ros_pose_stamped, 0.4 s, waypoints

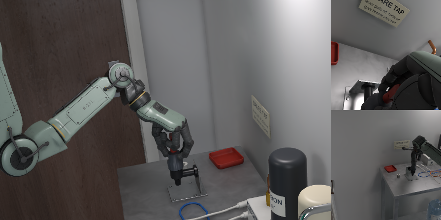R 481 174 136, 0 0 -100, 92 -40 0, 26, tips 21 34 148, 31 78 150, 8 79 149, -13 49 73. Camera 467 -1143 821, 1 92 -39, 99 -6 -12
pose: {position: {x: 0.4812, y: 0.1737, z: 0.1358}, orientation: {x: 0.837, y: 0.547, z: -0.002, w: 0.000}}
gripper: {position: 0.0261}
thumb: {thumb_x: 0.0205, thumb_y: 0.0337, thumb_z: 0.1480}
index: {index_x: 0.0309, index_y: 0.0784, index_z: 0.1498}
middle: {middle_x: 0.0083, middle_y: 0.0794, middle_z: 0.1493}
ring: {ring_x: -0.0132, ring_y: 0.0485, ring_z: 0.0729}

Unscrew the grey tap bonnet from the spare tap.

pose: {position: {x: 0.4817, y: 0.1742, z: 0.1353}, orientation: {x: 0.667, y: 0.745, z: 0.004, w: 0.003}}
gripper: {position: 0.0116}
thumb: {thumb_x: 0.0206, thumb_y: 0.0510, thumb_z: 0.1431}
index: {index_x: 0.0298, index_y: 0.0691, index_z: 0.1469}
middle: {middle_x: 0.0082, middle_y: 0.0710, middle_z: 0.1464}
ring: {ring_x: -0.0132, ring_y: 0.0497, ring_z: 0.0689}
